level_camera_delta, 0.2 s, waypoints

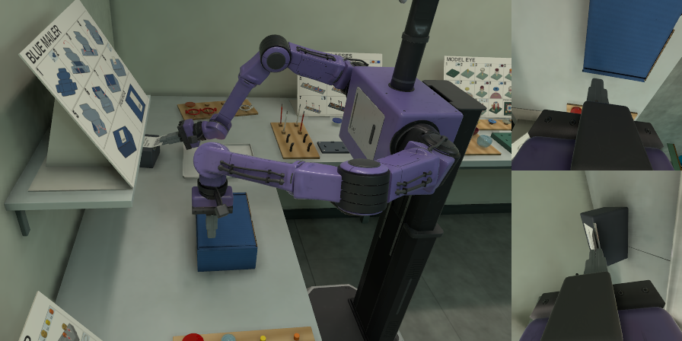R -275 752 1317, -94 35 3, 34 94 -1, 0. L -58 700 787, 0 100 0, 99 0 13, 0. Base. Camera 1661, 4 54 84, 100 -8 0

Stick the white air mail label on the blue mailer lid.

R500500500 L500500500 B500500500
